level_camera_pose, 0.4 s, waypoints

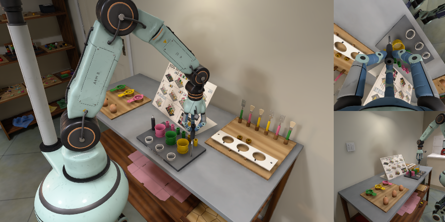R 100 585 746, -1 100 0, -85 -1 53, 15, tips 0 -15 146, 13 7 146, -14 8 146. Base. Camera 1596, -1 55 83, 100 2 0
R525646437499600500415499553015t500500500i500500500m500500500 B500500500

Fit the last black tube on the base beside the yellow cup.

R525658436500600499415501553000t500512494i485490491m515491492
